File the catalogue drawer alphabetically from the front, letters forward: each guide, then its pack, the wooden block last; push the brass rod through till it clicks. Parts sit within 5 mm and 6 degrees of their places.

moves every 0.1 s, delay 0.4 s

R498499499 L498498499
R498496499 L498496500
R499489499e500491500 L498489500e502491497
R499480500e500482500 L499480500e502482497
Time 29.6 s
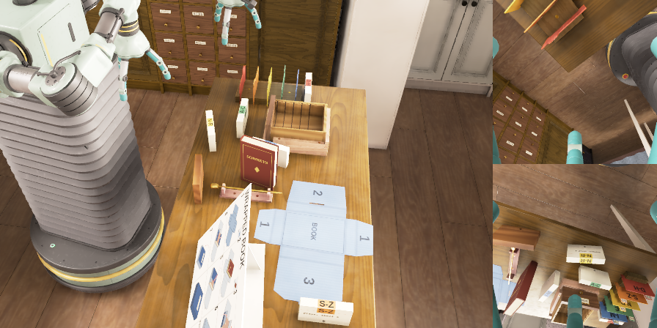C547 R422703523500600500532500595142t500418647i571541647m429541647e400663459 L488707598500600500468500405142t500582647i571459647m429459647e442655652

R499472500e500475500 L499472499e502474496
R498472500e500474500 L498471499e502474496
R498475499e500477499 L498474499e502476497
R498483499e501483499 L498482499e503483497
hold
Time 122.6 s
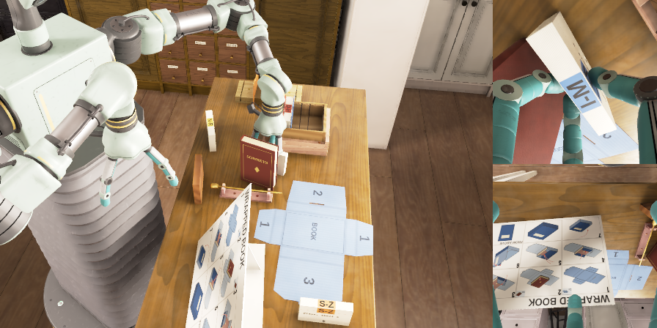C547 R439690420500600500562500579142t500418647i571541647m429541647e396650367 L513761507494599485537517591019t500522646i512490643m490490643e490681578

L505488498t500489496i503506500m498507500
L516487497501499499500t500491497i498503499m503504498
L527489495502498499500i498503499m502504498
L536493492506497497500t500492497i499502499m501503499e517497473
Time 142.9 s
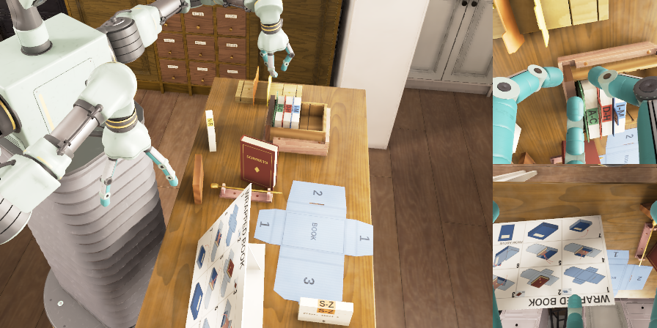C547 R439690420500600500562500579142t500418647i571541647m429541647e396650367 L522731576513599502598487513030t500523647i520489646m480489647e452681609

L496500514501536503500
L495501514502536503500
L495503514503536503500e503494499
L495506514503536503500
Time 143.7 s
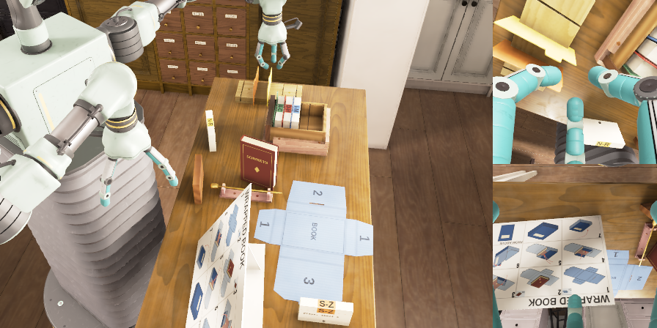C547 R439690420500600500562500579142t500418647i571541647m429541647e396650367 L519733586503600497572495431031t500523647i520488647m479488647e450676610

L498518504501508500500
hold
L499501500
hold
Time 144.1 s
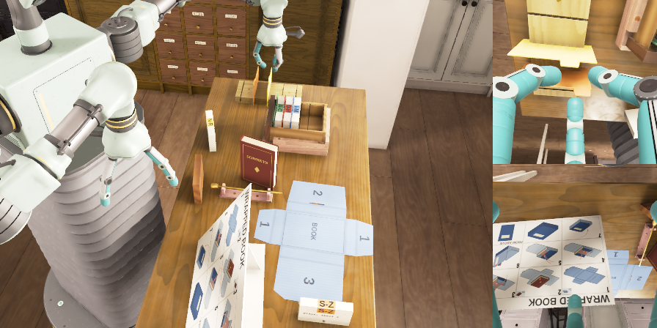C547 R439690420500600500562500579142t500418647i571541647m429541647e396650367 L518739590500600499541499409031t500523647i520488647m479488647e450674610

L498498500
L498499500e501505499
L498506500
L498513500
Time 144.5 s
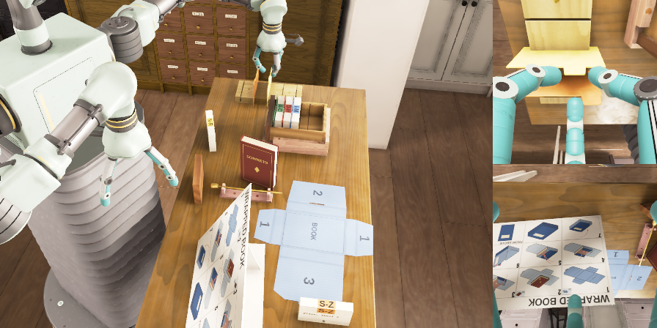C547 R439690420500600500562500579142t500418647i571541647m429541647e396650367 L518743591500600500537500407031t500523647i520488647m479488647e451675610

L498518500
L499518500
L499515500
L499511500
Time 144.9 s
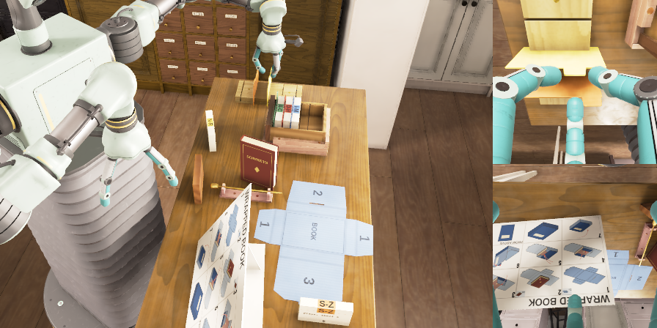C547 R439690420500600500562500579142t500418647i571541647m429541647e396650367 L518745591500600500537500407031t500523647i520488647m479488647e451676610

L498506500
hold
hold
Lt500495500i496502500m504502500
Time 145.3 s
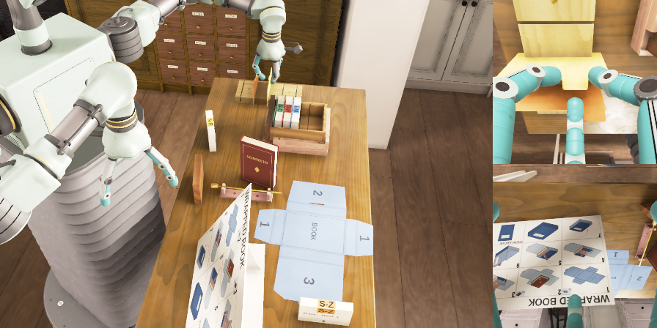C547 R439690420500600500562500579142t500418647i571541647m429541647e396650367 L518751591500600500537500407031t500523647i520488647m479488647e451677610

L499498500t500494500m505502500
Lt500494500i496503500m505503500
Lt500494500i496503500m505503500
Lt500494500i496503500m505503500
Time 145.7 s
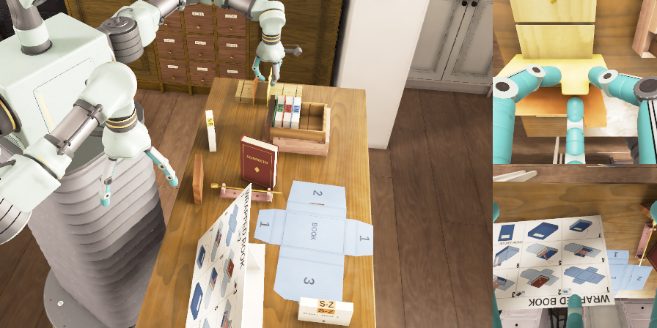C547 R439690420500600500562500579142t500418647i571541647m429541647e396650367 L518752591500600500537500407030t500522647i520489647m480489647e451677610

Lt500494500i495502500m505503500
Lt500494500i495502500m505503500
Lt500494500i495503500m505503500
Lt500494500i495503500m505503500
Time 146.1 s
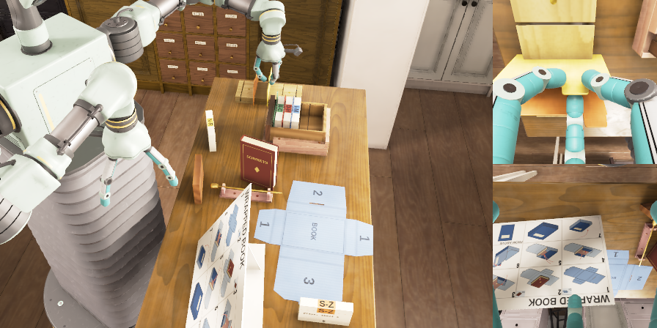C547 R439690420500600500562500579142t500418647i571541647m429541647e396650367 L518752591500600500537500407015t500514647i515492647m486492647e451677610

Lt500499499i495503499m501501499
Li495503500
Lt500494498i497502498m506504497
Lt500489496i492505494m512507494
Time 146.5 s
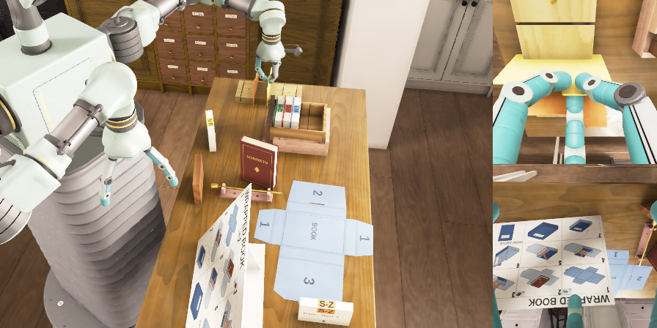C547 R439690419500600500562500579142t500418647i571541647m429541647e396650367 L518752591500600500537500407004t500508648i509495647m490494648e451677610

Lt500485493i487507490m517510490
Lt500486492i486508490m518511489
hold
Lm517511489
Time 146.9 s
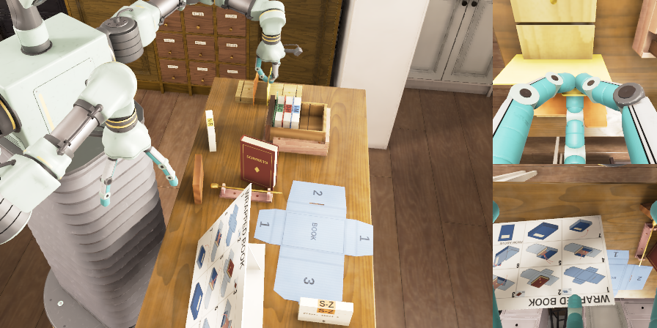C547 R439690420500600500562500579142t500418647i571541647m429541647e396650367 L518752591500600500537500407001t500507648i507496647m491494647e451677610

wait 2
L498490500
L498479500
L498464500e498496501
L498452499
L499442499
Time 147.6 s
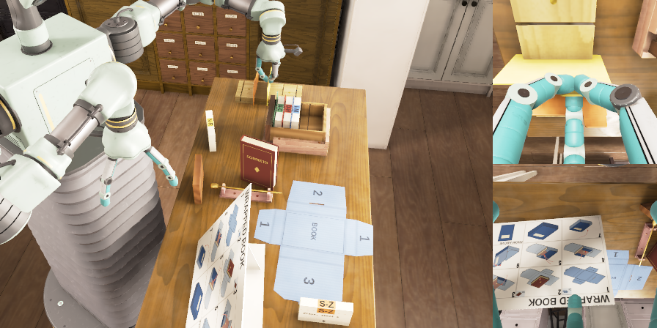C547 R439690420500600500562500579142t500418647i571541647m429541647e396650367 L518752591500600500537500407000t500506647i506496646m492494647e451677610

L499437498
L503438490
L508444480e519488491
L516461464e533495484
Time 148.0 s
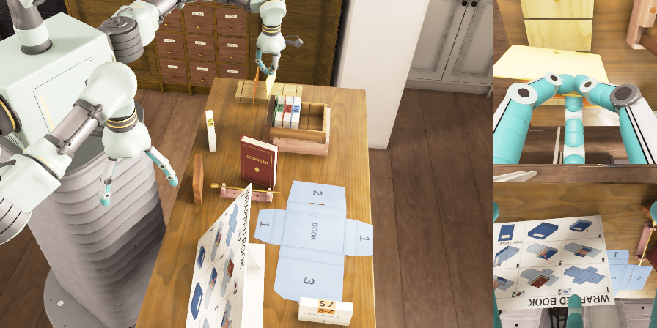C547 R439690420500600500562500579142t500418647i571541647m429541647e396650367 L518739591500600500537500407000t500506647i506496646m492494647e450674611

L522478452e540501479
L526491443e546504474
L527497441
L527498441
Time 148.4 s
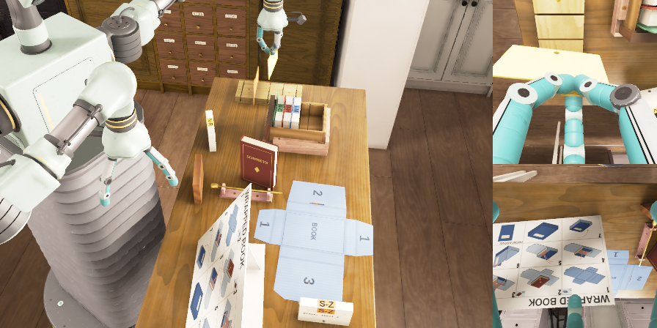C547 R438690420500600500562500579142t500418647i571541647m429541647e396650367 L520719587500600500537499407000t500506647i506496646m492494647e455669608

L526498441
L526499441
L526502443
L523514450
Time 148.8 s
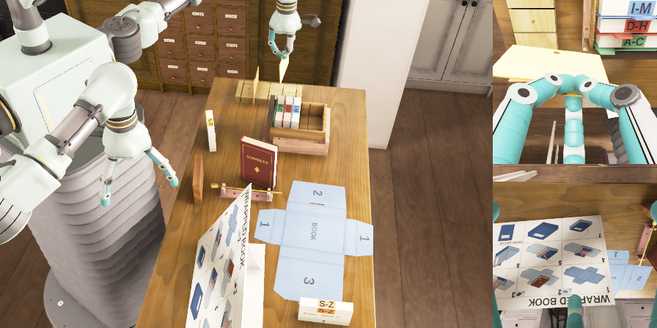C547 R439690419500600500562500579142t500418647i571541647m429541647e396650367 L530715567500600500537500407000t500506647i506496646m492494647e471671599

L518525460
L510530475
L504527488
L500517497
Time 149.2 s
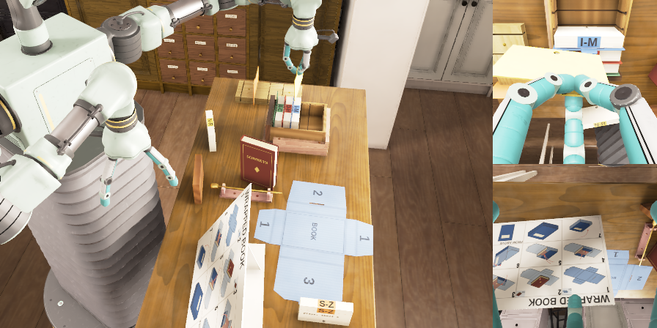C547 R439690419500600500562500579142t500418647i571541647m429541647e396650367 L540716546500600500537500407000t500506647i506496646m492494647e485674585

hold
hold
hold
hold
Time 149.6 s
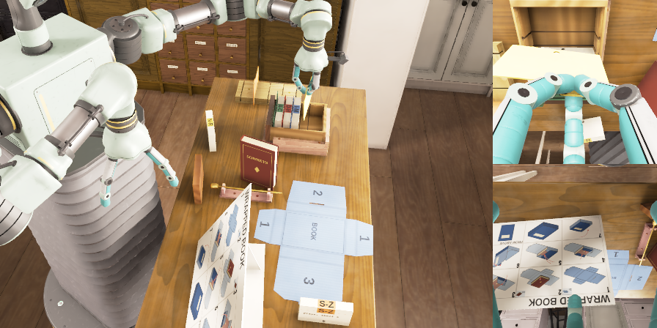C547 R439690419500600500562500579142t500418647i571541647m429541647e396650367 L544727537500600500537500407000t500506647i506496646m492494647e488677581

hold
L496500500500498501500
L494502501500495502500
L493502500500493503500
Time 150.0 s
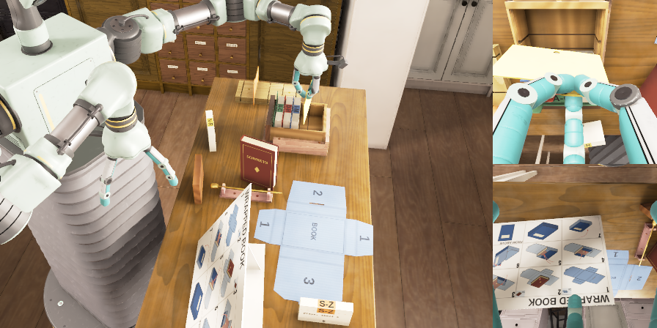C547 R439690420500600500562500579142t500418647i571541647m429541647e396650367 L544728537500600500537500407000t500506647i506496646m492494647e488677581

L494502500500493504500
L494503500500493504500
L495505500500494503500
L496503500500496502500
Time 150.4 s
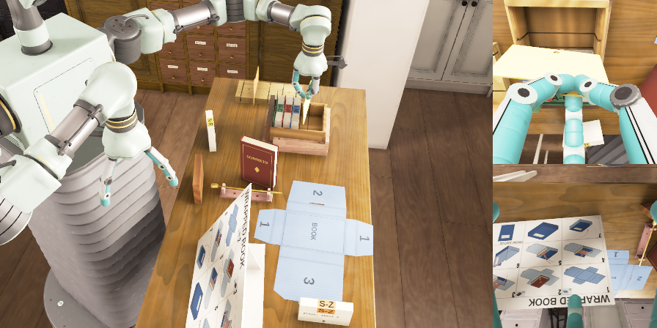C547 R439690419500600500562500579142t500418647i571541647m429541647e396650367 L543729537498600500540500408000t500506647i506496646m492494647e488677581

L497500500
hold
hold
hold
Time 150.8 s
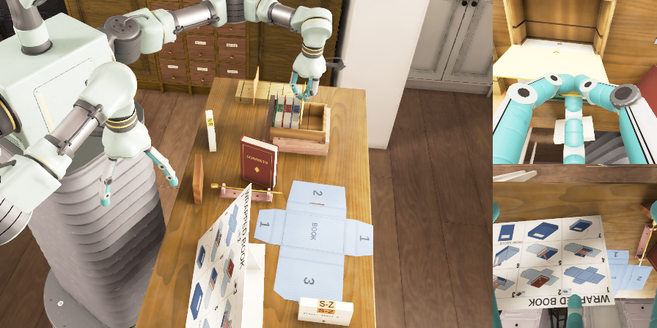C547 R439690419500600500562500579142t500418647i571541647m429541647e396650367 L541730538494600500547502412000t500506647i506496646m492494647e488678580

L498502500
L498505499
L498507499
L499508499
L499511500
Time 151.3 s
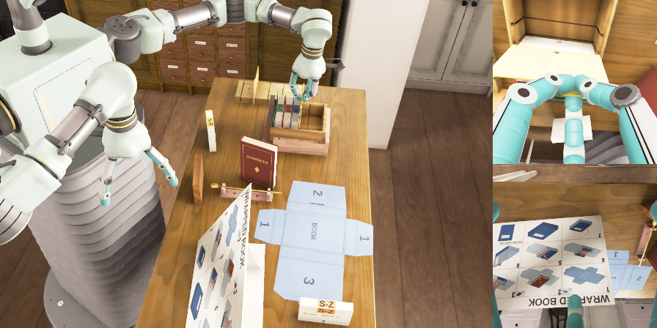C547 R439690420500600500562500579142t500418647i571541647m429541647e396650367 L541731538493600499548503412000t500506647i506496646m492494647e488678581

L499515500
L498519500
L499520500
L499518500
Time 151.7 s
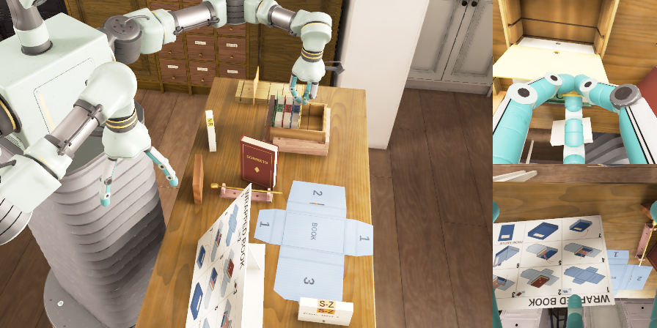C547 R439690420500600500562500579142t500418647i571541647m429541647e396650367 L541734537493600499548503412000t500506647i506496646m492494647e488679580

L498514500
L498507500
L498502500
hold
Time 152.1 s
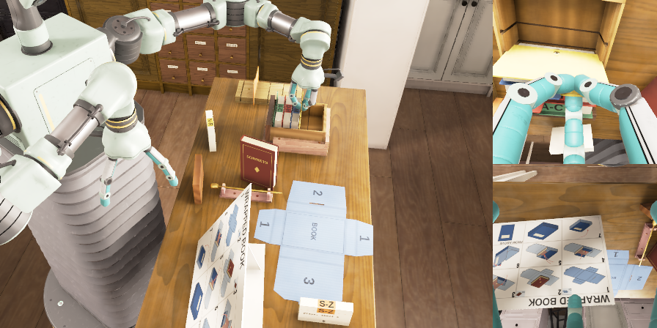C547 R439690420500600500562500579142t500418647i571541647m429541647e396650367 L541741537493600499548503412000t500506647i506496646m492494647e488681580

hold
Lt500493497i493504496m508506495
Lt500499500i499500500m501500500
Lt500502500i501499500m499499500
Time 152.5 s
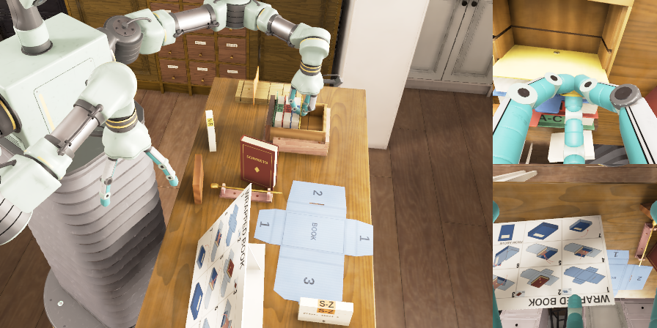C547 R439690419500600500562500579142t500418647i571541647m429541647e396650367 L541744537493600499548503412001t500506647i507496646m491494648e488682580

Lt500503500i502499500m498499500
Lt500504499i503498499m497499499
Lt500508499i507496500m494497499
Lt500511499i510494500m491496499
Li507496501m494498500
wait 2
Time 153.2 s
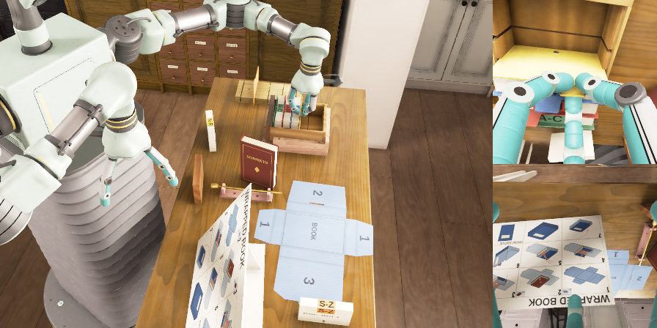C547 R439690419500600500562500579142t500418647i571541647m429541647e396650367 L541744537493600499548503412009t500511647i510494646m488492647e488682580

hold
hold
L498490500
L497480500500499500500t500505501i504498500m497498500
L489466500501495499500t500513501i511493500m489494500
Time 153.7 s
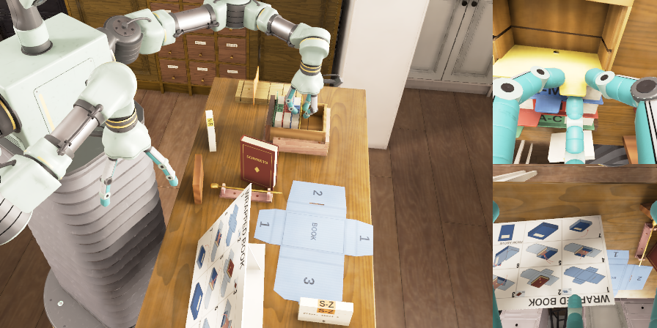C547 R439690420500600500562500579142t500418647i571541647m429541647e396650367 L541744537493600499548503412024t500520646i517490647m482490647e488682580

L478460501501489499500t500520500i518490500m482490500
L459466503502481500500t500524500i522487500m478487500
L444479505503473501500t500526500i524486500m477486500
L436491505503468501500t500526500i524486500m476486500
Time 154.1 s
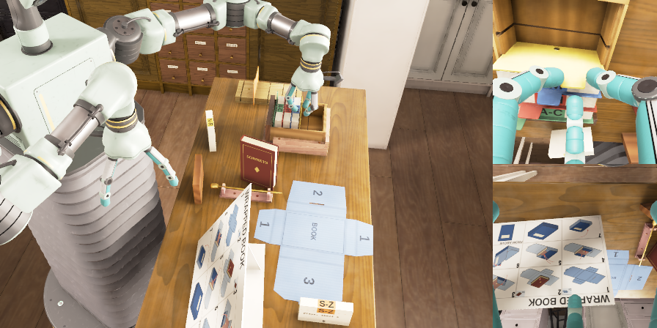C547 R439690420500600500562500579142t500418647i571541647m429541647e396650367 L540739537494600500550503413033t500526647i521488647m479488647e488680581

L437496504503465501500t500526499i524486499m476486499
L440499504502464502500t500523499i524486498m477487498
L442499504502464502500t500525493i523487493m477487493
L442500504502465503500t500518493i516491493m483491493e475490520
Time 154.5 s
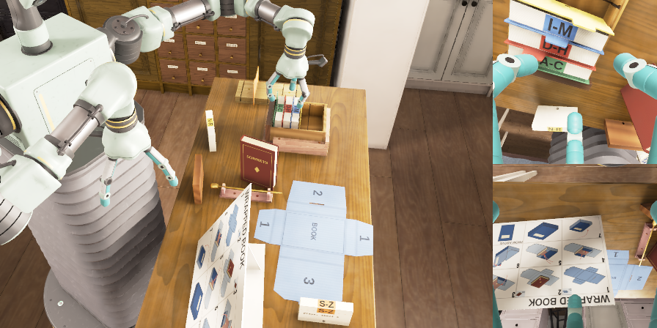C547 R438690420500600500562500579142t500418647i571541647m429541647e396650367 L523730539494600501572505431097t500558647i548472647m452472648e480674591

L440500504502465503500t500510496i509495495e474492518
L437505505502465503500t500501500e471492519
L437514505502468503500t500501500m499499499e472493517
L451532504501476502500t500501499e481498511
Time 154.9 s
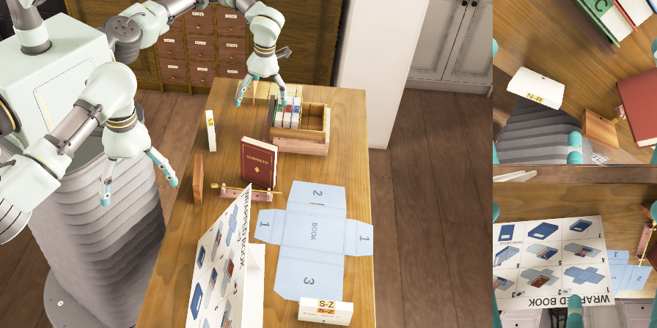C547 R439690419500600500562500579142t500418647i571541647m429541647e396650367 L503730540492600501595508469142t500588642i576456642m424456643e469669600

L469549502500485502500
L486552501
L495545500500497501500
L498527500
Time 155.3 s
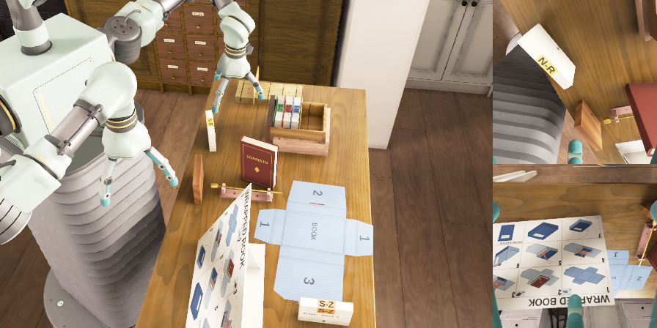C547 R438690420500600500562500579142t500418647i571541647m429541647e396650367 L482735542490599500599510507142t500592641i580454640m420454640e459667606

hold
hold
hold
L499498500
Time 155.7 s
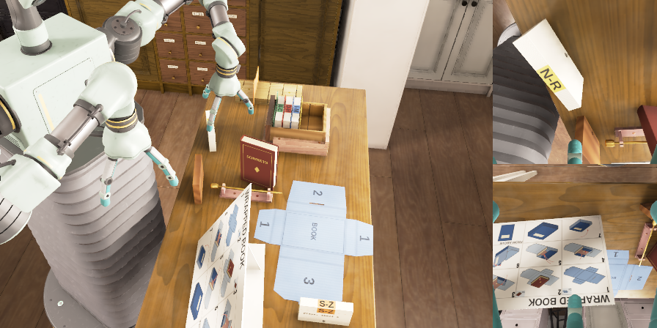C547 R439690419500600500562500579142t500418647i571541647m429541647e397650367 L478752542488599499598512513142t500592640i580454640m420454640e462668605

hold
hold
L500499499
L501499499
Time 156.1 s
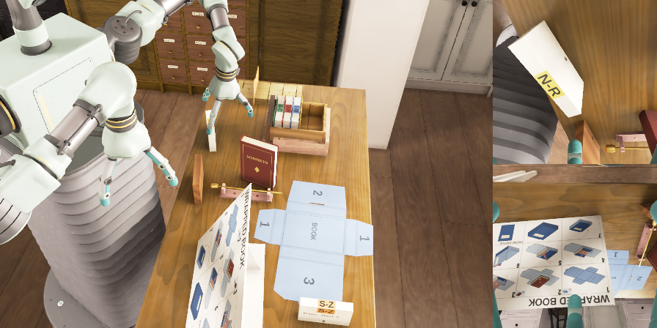C547 R438690420500600500562500579142t500418647i571541647m429541647e396650367 L478752542488599499598512513142t500592640i580454640m420454640e462668605

hold
hold
hold
L498506500
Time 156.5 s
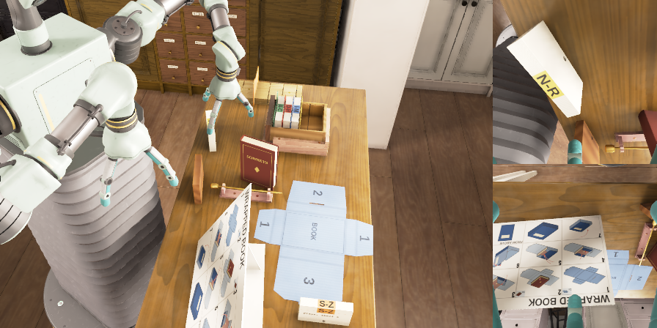C547 R439690420500600500562500579142t500418647i571541647m429541647e396650367 L479753542488599499598512513142t500592640i580454640m420454640e462669604

L497513501499501499500
L497518501
L498518501
L498515500
L499511500
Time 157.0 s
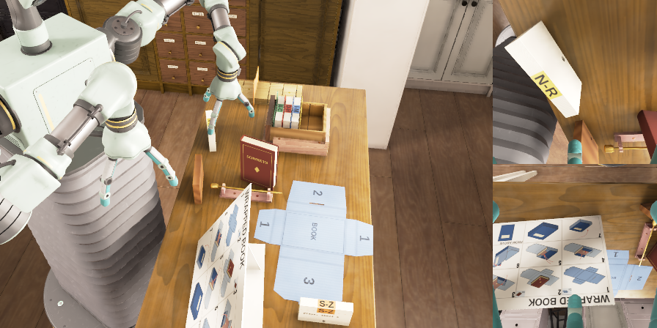C547 R439690420500600500562500579142t500418647i571541647m429541647e396650367 L479754542488599499598512513142t500592640i580454640m420454640e463669604

L499506499
hold
hold
Lt500496503i497502503m503502503
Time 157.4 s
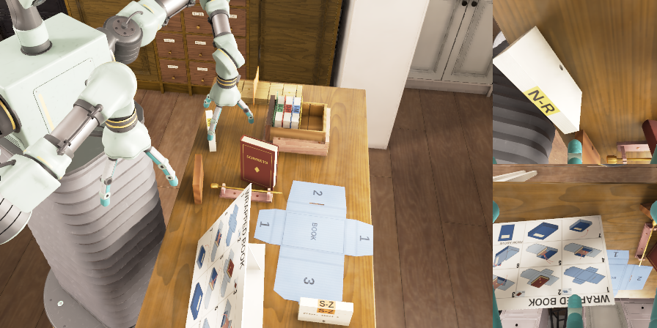C547 R439690420500600500562500579142t500418647i571541647m429541647e396650367 L478760542489599498599511513142t500592640i580454640m420454640e465670603

Lt500488506i490506506m509505506
Li489506506m510506506
Lt500491503i489506504m511506504
Lt500495501i493504501m509505501
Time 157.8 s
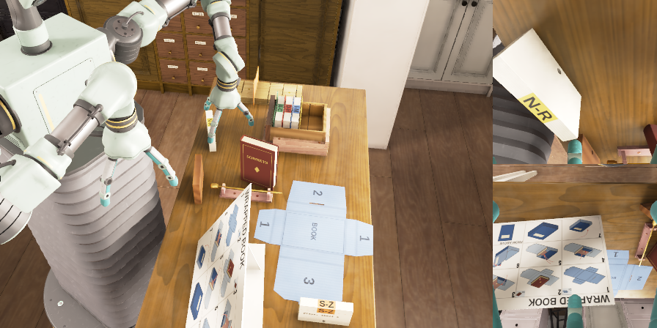C547 R439690420500600500562500579142t500418647i571541647m429541647e396650367 L478762542489599498599511513142t500592640i580454640m420454640e465670603

Li495503500m505503500
Lt500497500i500499500m500499500
Lt500503500i495502502m505502502
Lt500501501i487506504m513507504
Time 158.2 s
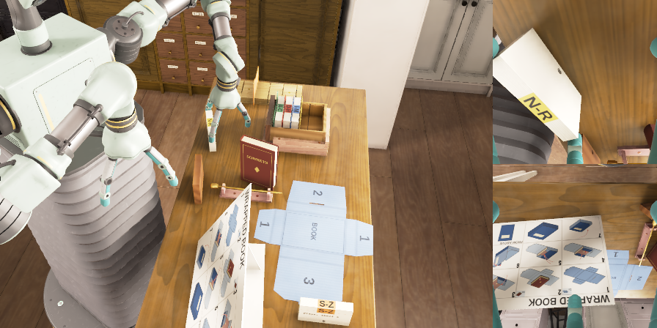C547 R439690420500600500562500579142t500418647i571541647m429541647e396650367 L478762542489599498599511512142t500579646i568461646m432461646e465670603

Lt500493503i478512504m522512504
Lt500486504i473514504m527514504
Lm527512503
L499499501500500500500
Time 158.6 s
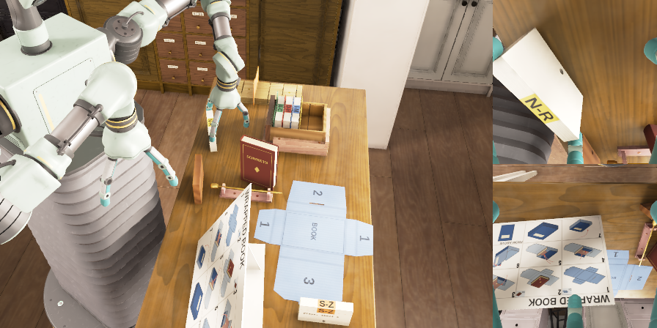C547 R439690420500600500562500579142t500418647i571541647m429541647e396650367 L478762542489599498599511513139t500579647i568462646m433462646e465670603

Lt500499500i475507503m525507503
Lt500502499i477505503m523505503
Lt500515495i500496499m499495499
L499499500t500508496i500495499m499494499
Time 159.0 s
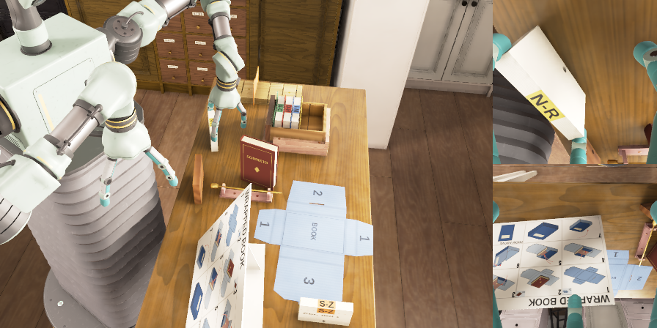C547 R438690419500600500562500579142t500418647i571541647m429541647e397650367 L478761542489599498599512512125t500566651i566469647m434470647e465670603

Li499494499m500493499
Li497495500m503494500
Li496495500m505494500
Li495496500m506495500
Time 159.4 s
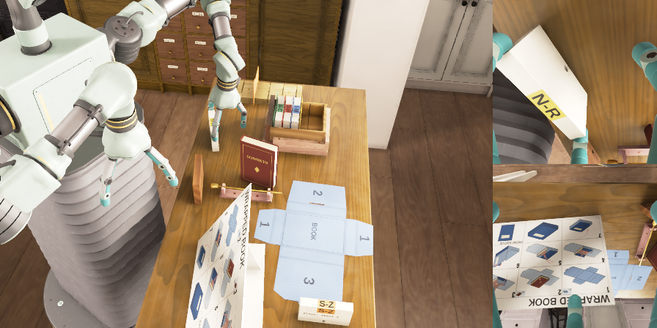C547 R439690419500600500562500579142t500418647i571541647m429541647e397650367 L478762542488599498599512513132t500574648i567468647m433469647e465670603

Li495498501m506497501
Li494500501
L498498500i493501502m506501502
Li493502502m507503502
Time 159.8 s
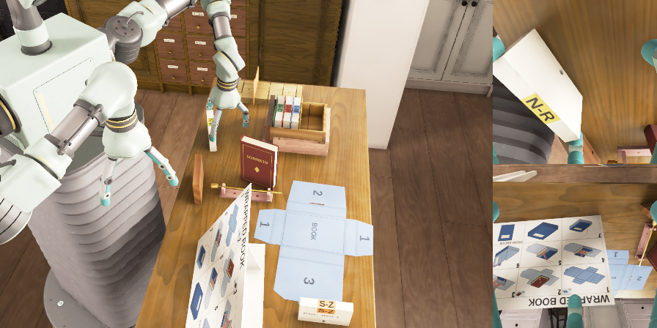C547 R439690420500600500562500579142t500418647i571541647m429541647e396650367 L478762542489599498599512512137t500574646i567461645m433460645e465670603

Li492503502m508504502
Li492503503m508504503
Li491504503m509504503
Lm509504503
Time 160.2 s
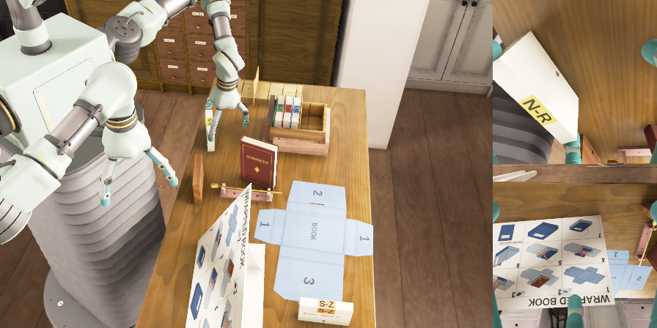C547 R439690420500600500562500579142t500418647i571541647m429541647e396650367 L478762542489599498599512512138t500574646i567459645m433458645e465670603

Li490503503
Lm510503503
Li490503502
Li489503502m511502502
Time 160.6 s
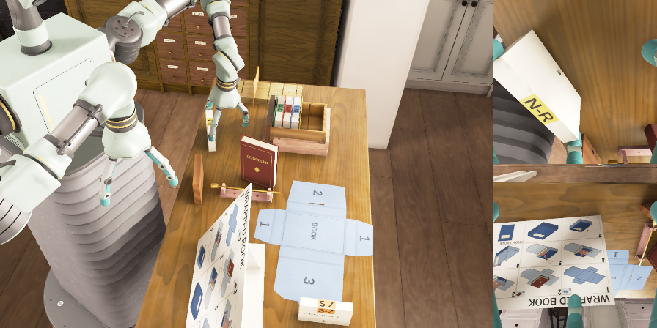C547 R439690420500600500562500579142t500418647i571541647m429541647e396650367 L478762542489599498599512512136t500574646i567462646m433461646e465670603

L498493500m512502502
L498484500
L499470500i488502503m512502503
L499455499m513502503
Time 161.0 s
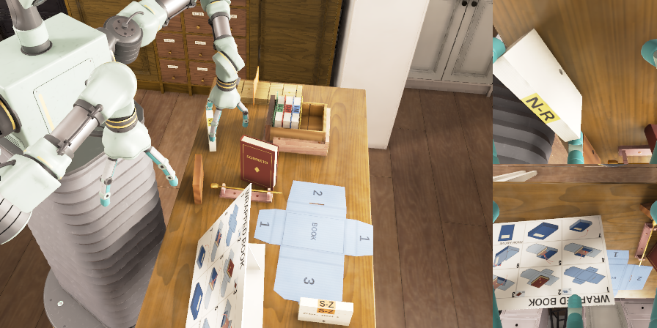C547 R439690420500600500562500579142t500418647i571541647m429541647e396650367 L478762542489599498599512512135t500574646i566463646m433463646e465670603

L499443499i487502503e483494510
L498436499i486502503
L501434500m514502503
L505434500
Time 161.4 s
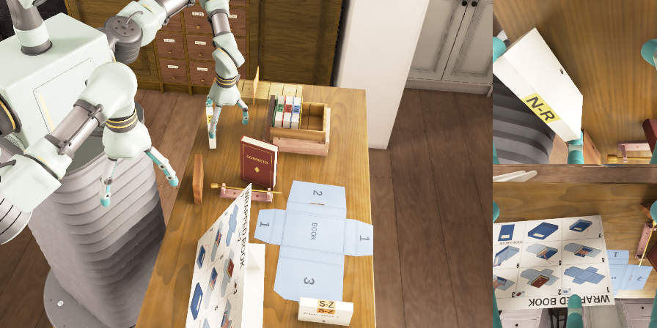C547 R439690420500600500562500579142t500418647i571541647m429541647e396650367 L478755542489599498599511513135t500574646i567463646m434463646e461668605

L521447499500502501500i485501503
L541466499500503500500m515502503
L558484498500505500500i484502503
L565494498501506500500i484502503
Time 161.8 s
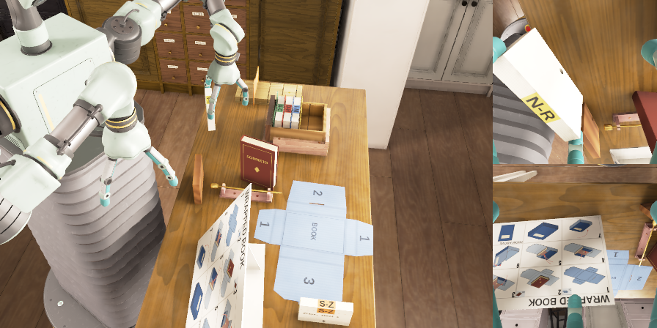C547 R438690420500600500562500579142t500418647i571541647m429541647e396650367 L479733542489599498599511513135t500574646i567463646m434463646e456666607

L567498498501507500500m516501503
L566499498501508499500i483502503
L566499499500508499500m517501503
L566499499500508498500i482502503
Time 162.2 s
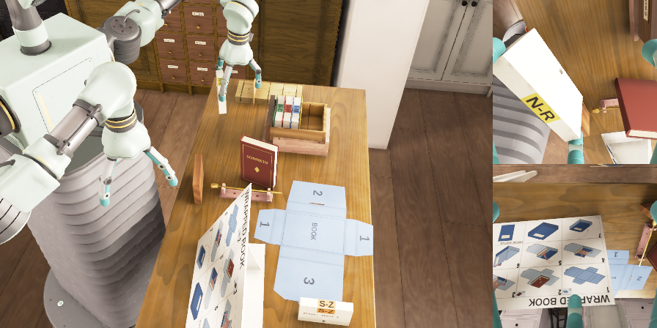C547 R439690419500600500562500579142t500418647i571541647m429541647e397650367 L494721542489599498599511508135t500574646i566463646m434463646e466667602

L566499499500508498500m517502503
L567499498501508498500m518502503e539513456
L567499498501507499500i481503503e539505451
L567499498501507499500e538496446
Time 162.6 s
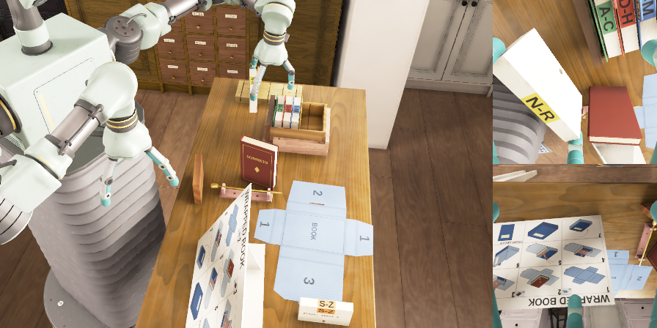C547 R439690420500600500562500579142t500418647i571541647m429541647e396650367 L518721542488599500599512499135t500574646i566462646m434462646e479674592

L560507499501505499500i480503503e532494448
L549519500501504498500m519502503e526497453
L532528500i480503503m519503503e517506465
L516530501m520503503e508514480
